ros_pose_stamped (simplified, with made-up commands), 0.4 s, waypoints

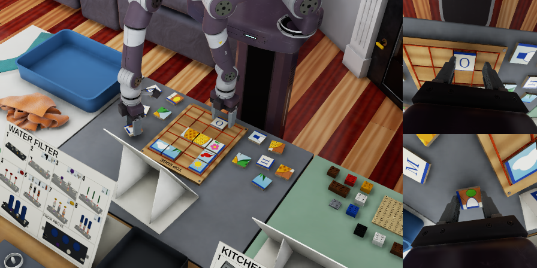R 457 -202 43, 1 0 -100, 43 90 0, 50. L 241 40 46, -1 0 -100, 9 100 0, 62. Base. Camera 1512 749 1389, -60 -38 -70, -55 83 3
right_pose: {position: {x: 0.4574, y: -0.2022, z: 0.0427}, orientation: {x: 0.219, y: 0.976, z: 0.000, w: 0.006}}
right_gripper: {position: 0.0500}
left_pose: {position: {x: 0.2414, y: 0.0399, z: 0.0460}, orientation: {x: -0.044, y: -0.999, z: -0.002, w: 0.003}}
left_gripper: {position: 0.0620}
base: {forward: 0.0000, left: 0.0000, turn_left: 0.000}

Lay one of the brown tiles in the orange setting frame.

right_pose: {position: {x: 0.3850, y: -0.1468, z: 0.0624}, orientation: {x: 0.123, y: 0.992, z: -0.001, w: 0.001}}
right_gripper: {position: 0.0460}
left_pose: {position: {x: 0.2313, y: 0.1365, z: 0.0578}, orientation: {x: -0.323, y: -0.946, z: 0.000, w: 0.004}}
base: {forward: -0.0002, left: -0.0001, turn_left: 0.000}
